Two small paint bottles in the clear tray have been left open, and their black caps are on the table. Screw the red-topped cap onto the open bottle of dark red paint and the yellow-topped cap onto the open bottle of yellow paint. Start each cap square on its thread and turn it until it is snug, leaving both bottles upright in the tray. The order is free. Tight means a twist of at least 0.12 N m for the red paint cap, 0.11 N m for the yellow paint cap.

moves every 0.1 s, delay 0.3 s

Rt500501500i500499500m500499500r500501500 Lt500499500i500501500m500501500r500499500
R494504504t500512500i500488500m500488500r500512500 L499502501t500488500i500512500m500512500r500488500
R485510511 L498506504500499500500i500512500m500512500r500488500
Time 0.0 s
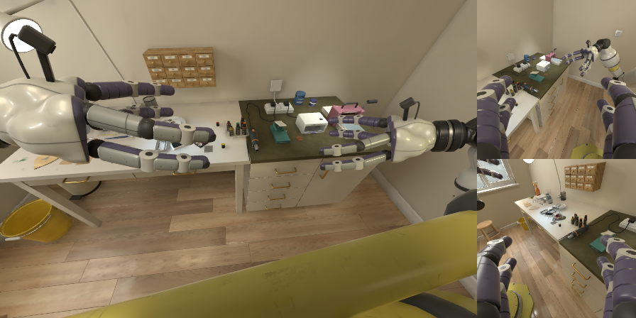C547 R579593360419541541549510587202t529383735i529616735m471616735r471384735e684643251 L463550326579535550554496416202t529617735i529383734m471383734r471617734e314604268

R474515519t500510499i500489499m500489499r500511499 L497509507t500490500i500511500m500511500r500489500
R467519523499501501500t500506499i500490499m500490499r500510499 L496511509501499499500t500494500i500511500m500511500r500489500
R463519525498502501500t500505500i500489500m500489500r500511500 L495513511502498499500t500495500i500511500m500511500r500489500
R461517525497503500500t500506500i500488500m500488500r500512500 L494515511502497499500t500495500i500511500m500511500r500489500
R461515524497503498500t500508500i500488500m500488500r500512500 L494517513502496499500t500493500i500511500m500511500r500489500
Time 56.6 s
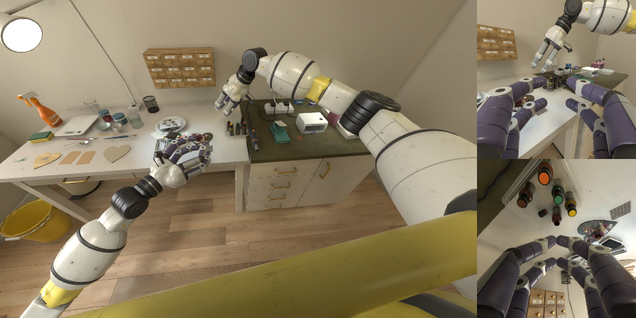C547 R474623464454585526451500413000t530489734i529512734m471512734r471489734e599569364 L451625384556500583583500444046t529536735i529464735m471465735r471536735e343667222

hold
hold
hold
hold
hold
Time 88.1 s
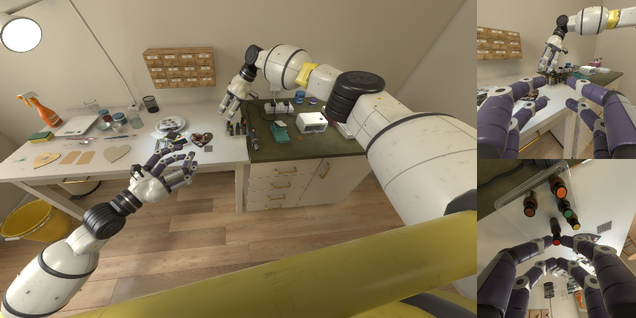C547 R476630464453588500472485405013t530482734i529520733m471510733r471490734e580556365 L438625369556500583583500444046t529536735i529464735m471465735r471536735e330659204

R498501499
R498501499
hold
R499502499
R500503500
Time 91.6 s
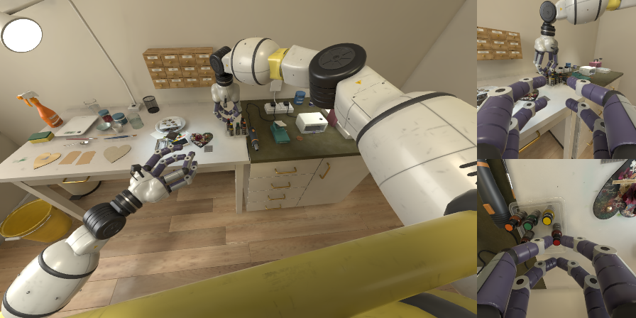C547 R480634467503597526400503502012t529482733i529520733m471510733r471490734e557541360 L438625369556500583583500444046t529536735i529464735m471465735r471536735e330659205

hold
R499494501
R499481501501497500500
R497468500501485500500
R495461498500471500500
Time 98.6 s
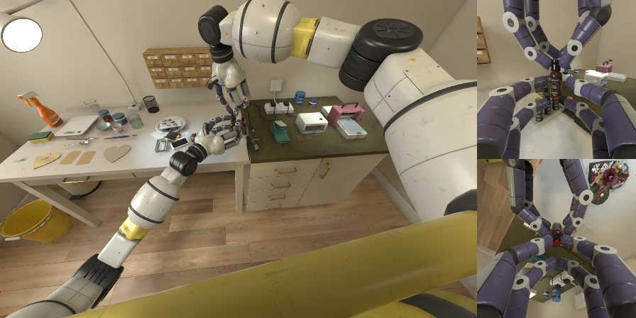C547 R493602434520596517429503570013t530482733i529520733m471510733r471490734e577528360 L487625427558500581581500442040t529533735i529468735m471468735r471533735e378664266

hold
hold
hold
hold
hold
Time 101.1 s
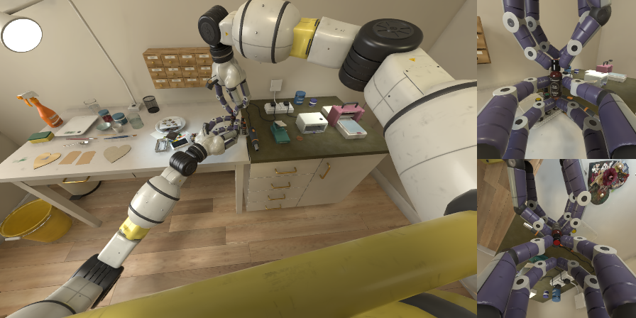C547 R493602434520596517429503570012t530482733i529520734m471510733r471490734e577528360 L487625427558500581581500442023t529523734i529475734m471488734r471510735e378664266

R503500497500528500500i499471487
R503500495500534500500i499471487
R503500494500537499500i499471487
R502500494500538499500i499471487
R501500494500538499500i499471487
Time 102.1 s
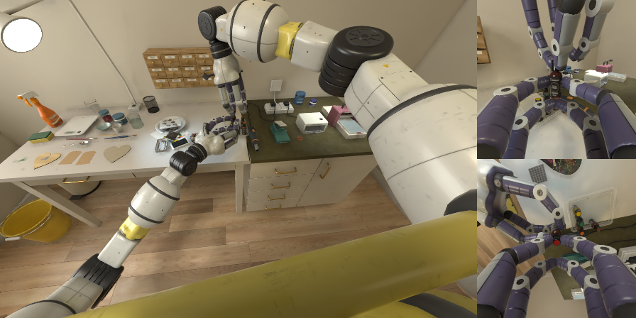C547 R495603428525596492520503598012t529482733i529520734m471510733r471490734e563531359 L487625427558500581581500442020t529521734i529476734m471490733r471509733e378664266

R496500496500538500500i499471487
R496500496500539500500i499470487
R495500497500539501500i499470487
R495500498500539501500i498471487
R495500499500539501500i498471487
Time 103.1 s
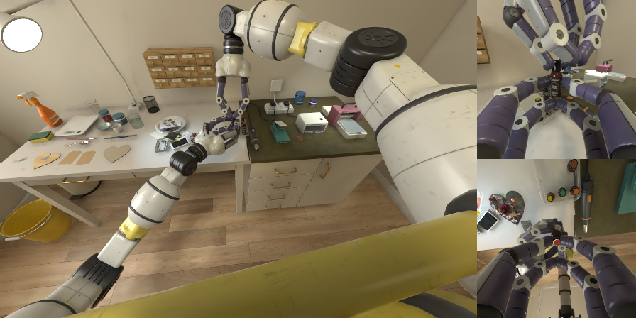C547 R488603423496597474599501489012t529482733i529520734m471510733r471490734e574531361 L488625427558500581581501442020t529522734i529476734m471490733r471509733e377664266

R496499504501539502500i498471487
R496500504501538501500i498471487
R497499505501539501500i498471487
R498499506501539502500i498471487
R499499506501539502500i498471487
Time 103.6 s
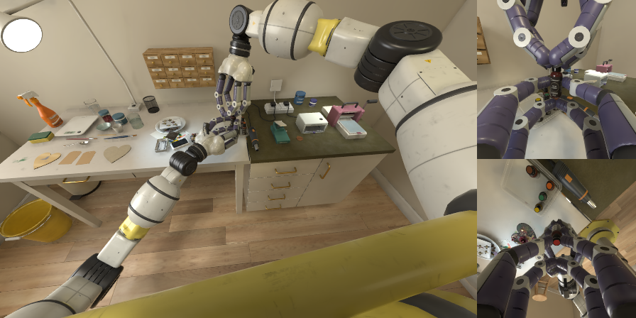C547 R484603425480597485565502424012t529482733i529520734m471510733r471490734e590529360 L488625427558500581581501442020t529522734i529476734m471490733r471509733e377664266

R500499507500539501500i498470487
R500499506500538501500i498470487e507478492
R502499506501539500500i498470487
R503499505501538500500i498470487
R503499506501538500500i498470487
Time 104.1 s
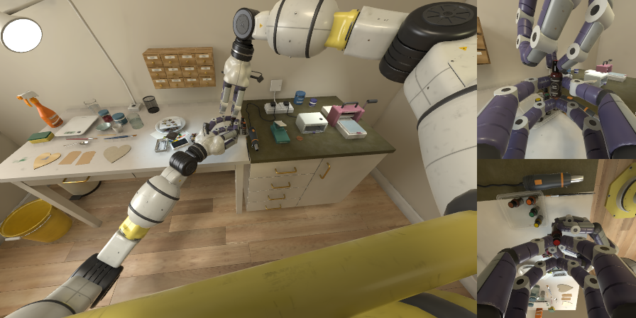C547 R482603429474597503496502400012t529482733i529520734m471510733r471490734e599521358 L487625427558500581581501442020t529522734i529476734m471490733r471509733e377664266

R504500506501538500500i498470487
R505499504501537499500i498470487
R505499503501537499500i498470487e477476490
R505499503500534499500i498471487
R505499502500529499500i498471487
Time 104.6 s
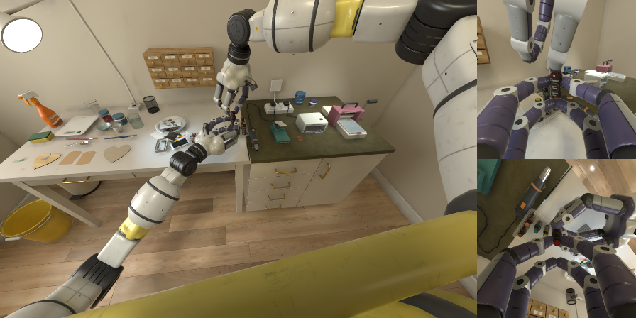C547 R484603434483596520430502429012t529482733i529520734m471510733r471490734e597509353 L487625427558500581581501442020t529522734i529476734m471490733r471509733e377664266

R505500502500526499500i498470487
R504500501500522499500i498471487
R503499500500518499500i498471487 Lt500481492i499534484
R503499500500515499500i497471487 L500500500
R502499501500512499500t502519492i497474489m500474487r500526487
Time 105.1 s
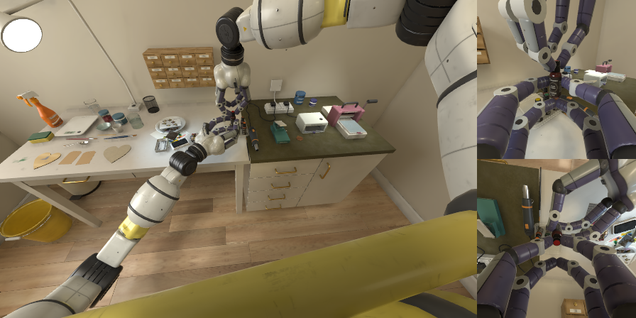C547 R487603435497597526402502482012t528482734i529520734m471510733r471490734e586500349 L488625427559500581581501441020t529520733i529474735m471490733r471509733e377664266

R501500500500507499500t502520491i497473488m500472486r500528486
Rt502521490i497471487m500471484r500529484
R500500500i497471487m500471485
Rt500520491i497471487
Rt500515493i498478491m500478489r500522489
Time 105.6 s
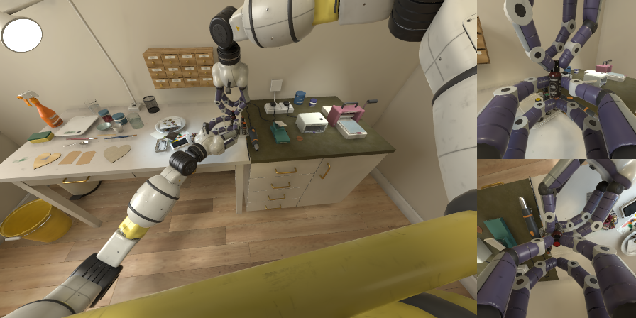C547 R489603435504597525400502507011t530483733i529520734m471510733r471490734e581499348 L487625427559500581581500441020t529520733i529474735m471490733r471509733e377664267

Rt500505498i499492497m500492497r500508497
Rt500499500i500501500m500501500r500499500
Rt500497500i500503500m500503500r500497500
Rt500496500i500505500m500505500r500496500
Rt500489500i500510500m500514500r500485500
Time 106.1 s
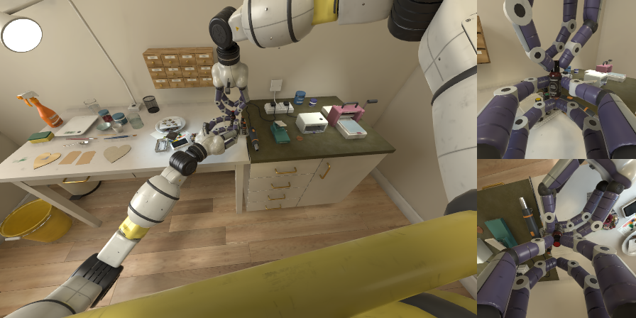C547 R489603435504597526400503507012t530482733i529520734m471510734r471490734e580499348 L488625427559500581581500441020t529520733i529474735m471490733r471509733e377664266

Ri500509501m500514501
Rt500497501i500503501
R500500500500499500500i500498501r500495501
R498500501500491500500i500497500m500502500
R497500501500481500500
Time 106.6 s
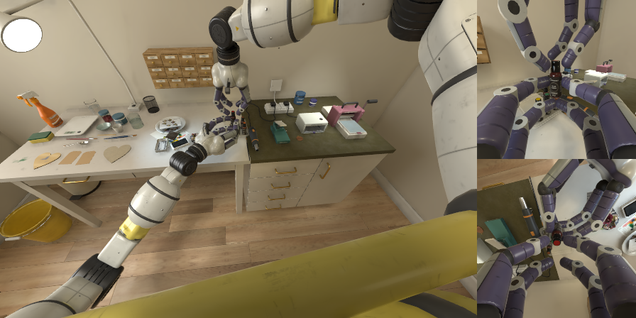C547 R489603436504597526400503507033t530471734i529530734m471523734r471477734e580499348 L487625427558500581581500442020t529521734i529475734m471490733r471509733e378664266

R495500500500471501500
R494499500499464501500
R494499499499459502500e527518509
R494500499499459502500
R495500498499463502500
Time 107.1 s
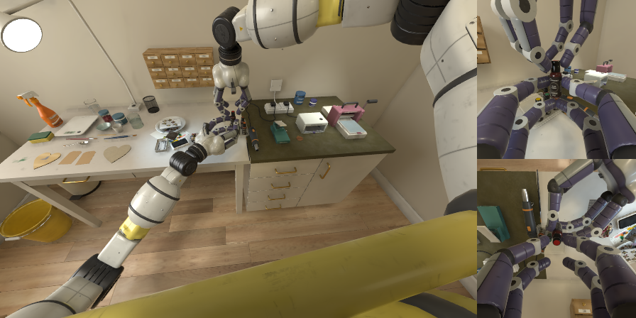C547 R487603436498597526402503481030t530473735i529528735m471527735r471472735e586501350 L487625427558500581581500442020t529521734i529475734m471490733r471509733e378664266

R496499498499468502500
R497500498500477502500
R498500498500483501500
R499500499500491500500
Rt500505500i500495500m500495500r500505500
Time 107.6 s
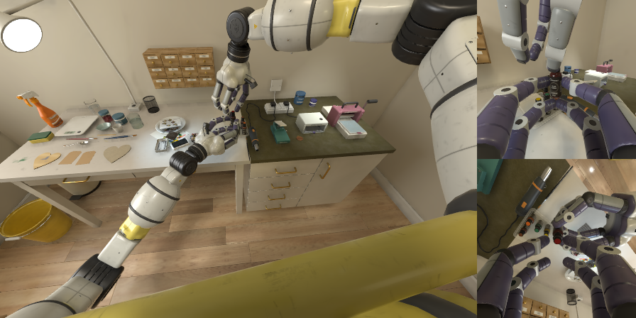C547 R483602434481597516440501420030t530473735i529528735m471528735r471472735e597512354 L487625427558500581581500442020t529521734i529475734m471490733r471509733e378664266

hold
Rt500505500i500495500m500495500r500506500
Rt500505500i500494500m500495500r500506500
Rt500505500i500499500m500495500r500506500 Li499534485
Rt500505500i500501500m500495500r500506500
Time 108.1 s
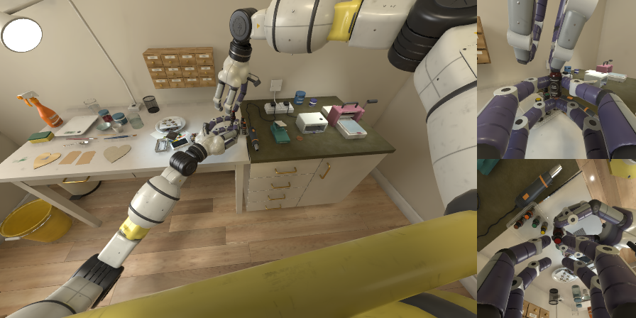C547 R483602434478597513453501412022t530477735i529525735m471524735r471476735e598515355 L487625427558500581581500442020t529521734i529475734m471490733r471509733e378664266

Rt500500499i500501499m500495500r500506500
Rm500495500r500506500 Li499534485
Rt500498500m500495500r500506500 Lt501481492i499534485
Rm500495500r500505500 Li499534485
Rm500495500 Li499534485
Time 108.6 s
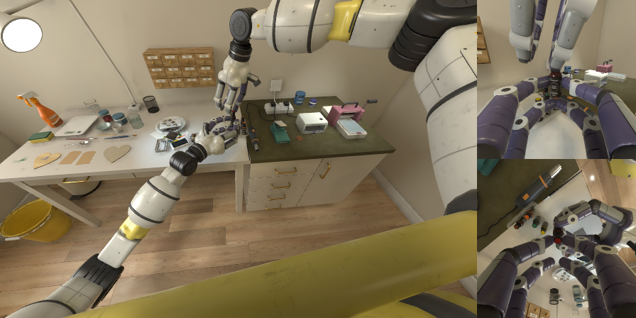C547 R483602434478597513453501412017t530482735i529525735m471517735r471484735e598515355 L487625427558500581581500442020t529521734i529475734m471490733r471509733e378664266

Rt500508497i500488496m500489495r500511495 Li499533485
Rt500516493i500476491m500478489r500523488 Li499533485
Rt500521490i500468486m500470483r500532482
hold
Rt500520491i500469486
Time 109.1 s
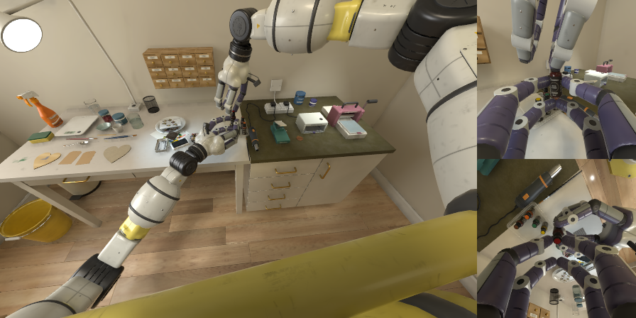C547 R483602434478597513453501412016t530481734i529523734m471511735r471490735e598515355 L488625427558500581581500442020t530521734i529476734m471490733r471509733e378664266

hold
hold
R501500501500504500500
R502500502500510500500
R502499502500514500500
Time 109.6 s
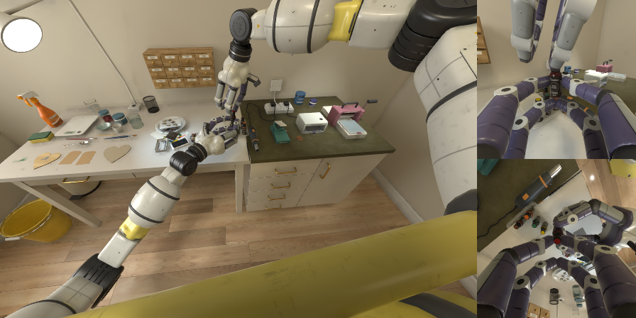C547 R483602434478597513453501412013t530483733i529521734m471510733r471491734e598515355 L488625427558500581581500442020t530521734i529476734m471490733r471509733e378664266

R502499502500517500500
R503500502500518500500
R503500502500518500500
R502499502500515499500
R502499501500511499500e492490496
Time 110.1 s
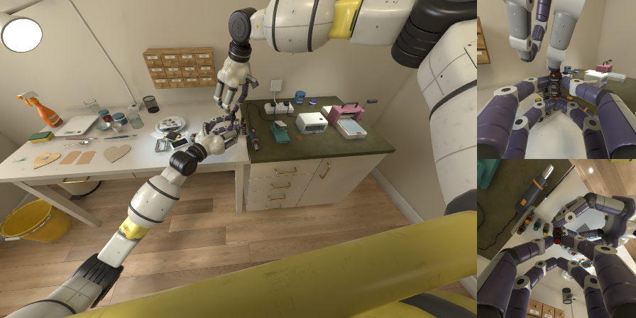C547 R483602435480597517437500423013t529483733i529521734m471510733r471491734e597512354 L488625427558500581581500442020t530521734i529475734m471490733r471509733e377664266

Li499535484
R501499500501502500500
hold
hold
R500499501500504500500
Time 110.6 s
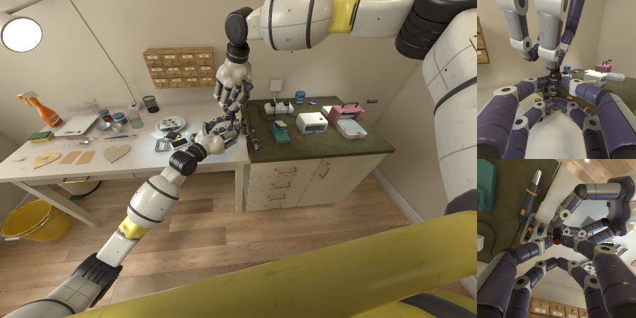C547 R485602436485597521420500439012t528483734i529521733m471510733r471491734e595508353 L488625427559500581581500441020t530520733i529475735m471490733r471509733e377664267

R501500501500508500500
R502499501500512499500t502521491i499470487
R502499501500514499500i499470487 Lt499483493
R502499501500512500500i499470487
R502500500500508500500i498470487
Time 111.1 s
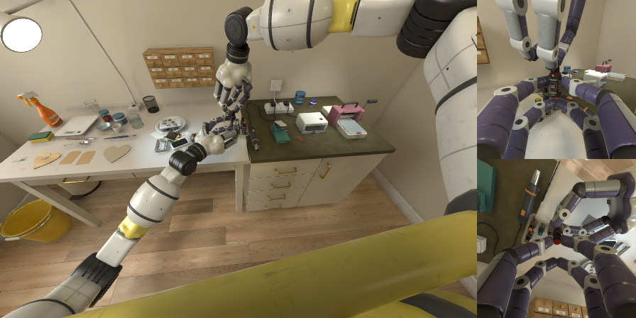C547 R485602436485596522417500444012t528482734i529521733m471510733r471491734e594507352 L488625427559500581581500441020t530520733i529474735m471490733r471509733e376663267

R501499500500504500500i498470487 Li500536483
Ri498471487
R500500500500501499500i498471487
Ri498471487
Ri498471487
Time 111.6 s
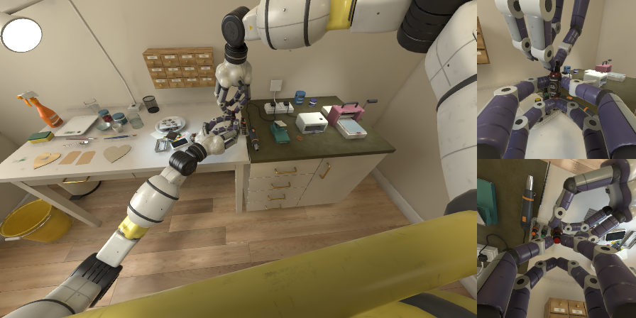C547 R486602437489596524409500459012t529483734i529520733m471510733r471491734e592504351 L488624427559500581581501441020t529520733i529474735m471490733r471509733e377664267

Ri498471487
Ri498471487
Ri498471487 Lt500492497i500519492m500515493r500485493
Ri498471487 Lt500499500i500501500m500501500r500499500
Ri498471487 Lt500502500i500498500m500498500r500502500
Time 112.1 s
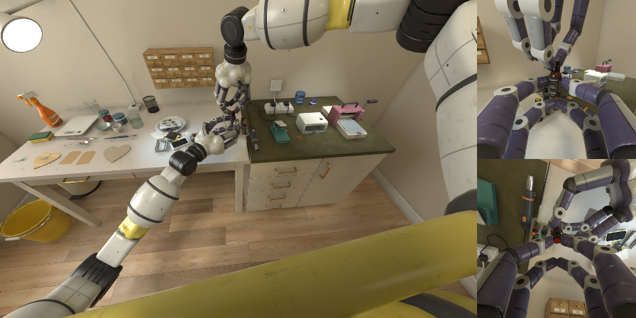C547 R486602437490596524409501459012t529483734i529520733m471510733r471491734e591504351 L488625427559500581581501441020t529520733i529474735m471490733r471509733e377664267

Ri497471487 Lt500504500i500496500m500496500r500504500
Ri497471487 Lt500511500i500492499m500484500r500515500
Ri497471487 Lt500515501i500490499m500482501r500520501
Ri497471487 Lt500510501i500496499m500485501r500517501
Ri497471487 Lt500500501i500502500
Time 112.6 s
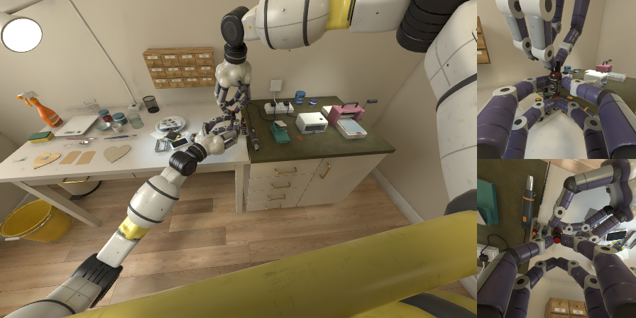C547 R486602437490596524409501459012t530483734i529521733m471510733r471491734e591504351 L487625427559500581581500441026t529523733i529471736m471487733r471512734e377664266

R499500505500501500500i497471487 L497500496t501500500i500501500m500494500r500507500
R496500516500502500500i497471487 L491500488
R493501528500505499500t500521490i497471487 L484500479r500503500
R492503537500509499500i497471487 L479500473m500498500
R491507541501512498500i497471487 L478500469
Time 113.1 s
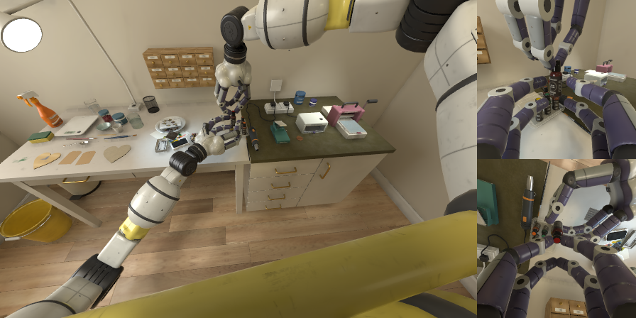C547 R486602437490596525408501460012t530483734i529521733m471510733r471491734e590504351 L487625427558500581581500442043t529534734i529466735m471468734r471533735e377664266

R492512544502516498500i497471488 L477500467
R492522538503518497500i497471488m500471485 L477500468
R494531533504519497500i497471488 L477500468
R495537523505516497500i497470487 L478500469
R498538514505511497500i497470487 L479499471
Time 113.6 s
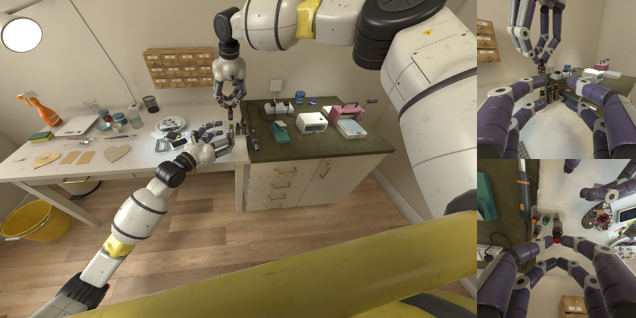C547 R482605456496597523403501477012t530483734i529521733m471510733r471491734e571515355 L476625412557500582582500443046t530536734i529465735m471464734r471536735e368669252

R499533506504506498500i497470487 L482499475
R499526502i497470487 L487499481
R500515501i497470487 L492500488
R501507500i497470487
R500501500501500500500i497470487
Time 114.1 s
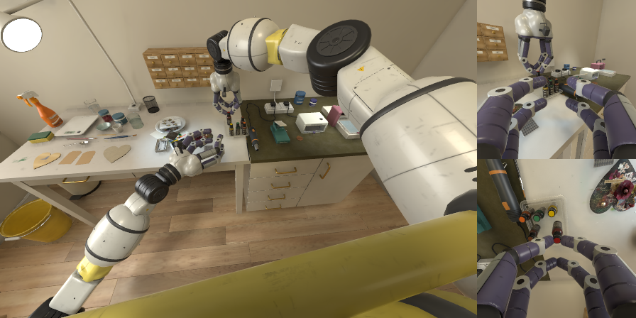C547 R481623467505597526400505502012t530483734i529521734m471510733r471491734e553531357 L465624396557500582582500443046t530536734i529465735m471464734r471536735e356670237

Ri497470487
Ri497470487
R500501500i497470487
R501506500500500501500i497470487
R501511500i497470487
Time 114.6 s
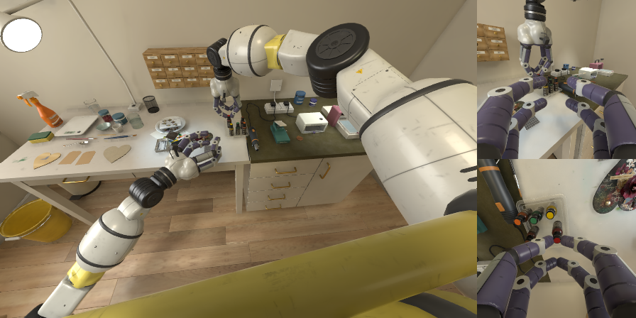C547 R481627468506596528400506502012t530483734i529521734m471510733r471491734e554531357 L463625393558500581581500442046t530536734i529465735m471464734r471536735e353669234

R501514500500500501500i497470487 L500500500
R500513499500500502500i497470487
R500508500i497470487
R501505500i497470487
R500503500i497470487
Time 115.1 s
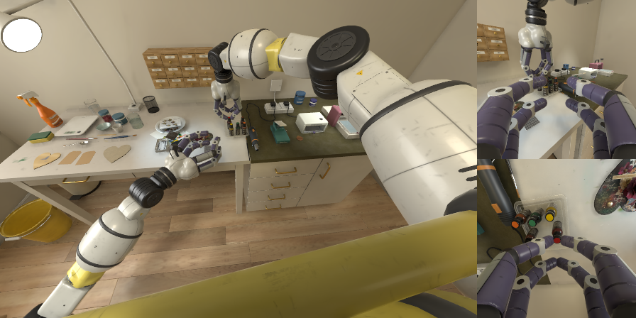C547 R481631467505596528400505502012t530483734i529521734m471510733r471491734e555533358 L463625393558500581581500442046t530536734i529465735m471464734r471536735e353669234

R500502500t500514494i498479492m500479490r500522490
Rt500504498i499494498m500494497r500507497
Rt500499500i500501500m500501500r500499500
Rt500497500i500503500m500503500r500497500
Rt500495500i500505500m500506500r500494500
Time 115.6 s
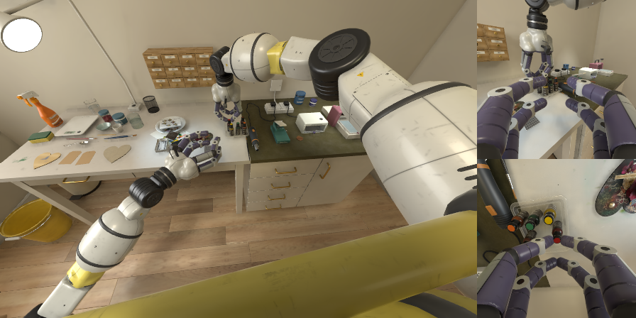C547 R481634467504596528400503502012t530483734i529521734m471510734r471491734e557534358 L463624393558500581581500442046t530536734i529465735m471464734r471536735e353669234

Rt500491500i500510500m500513500r500486500
Rt500494500i500507500r500487500
Rt500498500i500500501r500490500
Ri500496500
Ri500496500
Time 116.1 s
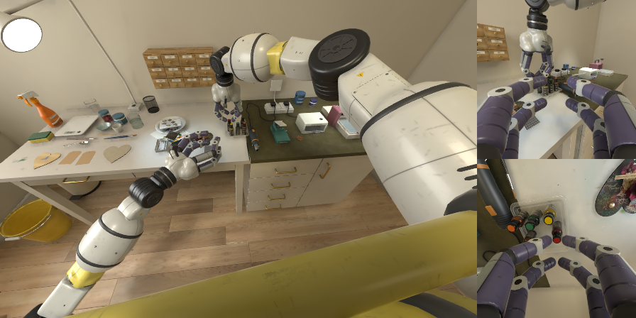C547 R481634467504596528400503502025t530476734i529527734m471518734r471484734e557534358 L463625393558500581581500442046t530536734i529465735m471464734r471536735e353669234

Ri500498500
Rm500501500
hold
R500498500e499497499
R501490500e500492498
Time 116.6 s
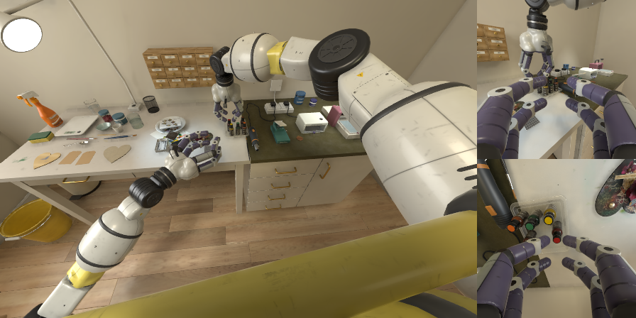C547 R481634467504596528400503502027t530474734i529527734m471525734r471474734e557534358 L463624393558500581581500442046t530536734i529465735m471464734r471536735e353669234

R502479499500500501500t500492500i500508500m500508500r500492500e505485497
R505468496502499504500t500480500i500520500m500520500r500480500e525474498
R510462493504499508500t500480500i500520500m500520500r500480500e546463497
R516459489505498511500
R520461485505498512500m500505500 L500500500
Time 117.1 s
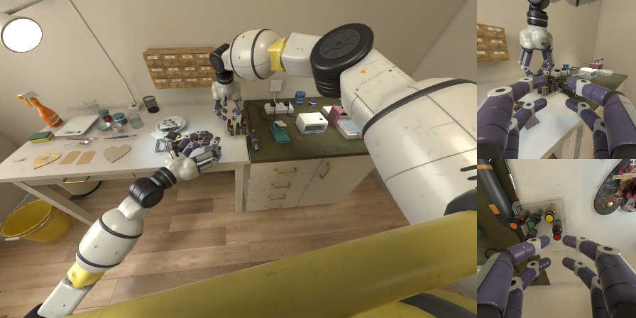C547 R481630467503596528400503502030t530472734i529528734m471528734r471472734e558531358 L463625393558500581581500442046t530536734i529465735m471464734r471536735e353669234

R522467483503498510500
R521476483501498508500
R517484487500499505500
R514490491499499503500
R507495495
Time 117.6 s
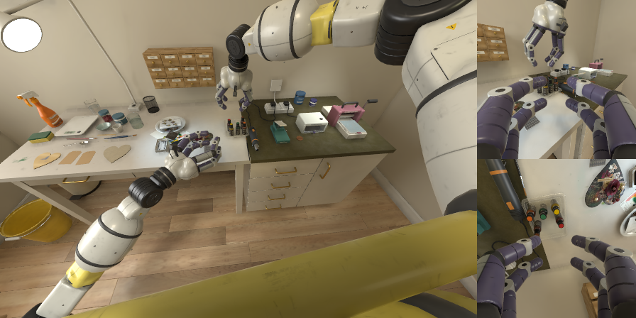C547 R489610462488591538401487499070t530452734i529548734m471547734r471452734e587510354 L462624393559500581581500441046t530536734i529465735m471464734r471536735e352669234

hold
hold
hold
hold
hold
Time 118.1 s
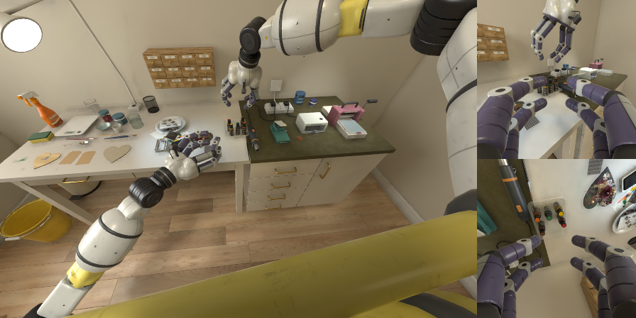C547 R494604457482590539402481498070t530452734i529548734m471547734r471452734e599505351 L463624393558500581581500442046t530536734i529465735m471464734r471536735e352669234

hold
R500500500
hold
hold
hold
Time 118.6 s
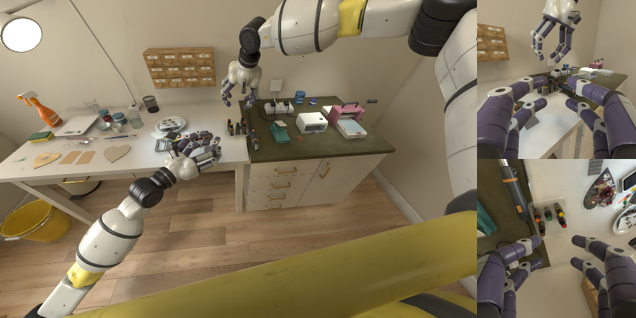C547 R494605457482591538402482498070t530452734i529548734m471547734r471452734e599506351 L463624393558500581581500442046t530536734i529465735m471464734r471536735e353669234

hold
hold
hold
hold
hold
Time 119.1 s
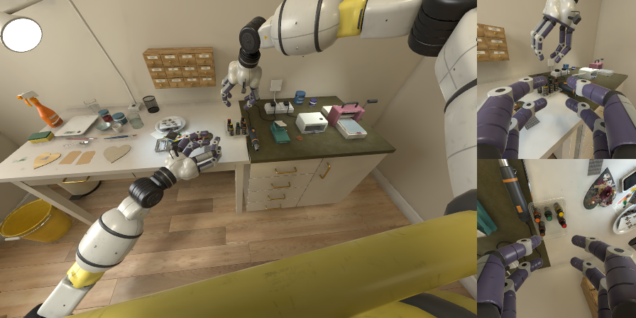C547 R494605457482591538402482498070t530452734i529548734m471547734r471452734e598506351 L463624393558500581581500442046t530536734i529465735m471464734r471536735e353669234

hold
hold
hold
hold
hold
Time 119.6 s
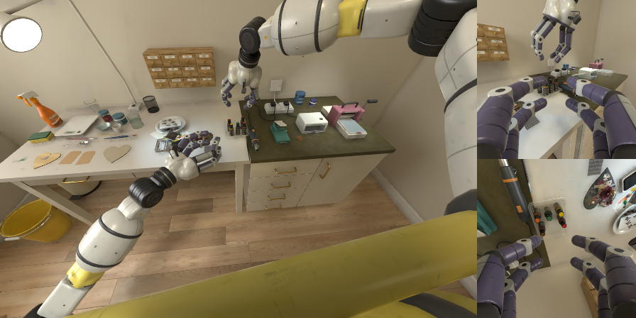C547 R494605457482591538402482498070t530452734i529548734m471547734r471452734e598506351 L463624393558500581581500442046t530536734i529465735m471464734r471536735e353669234

done
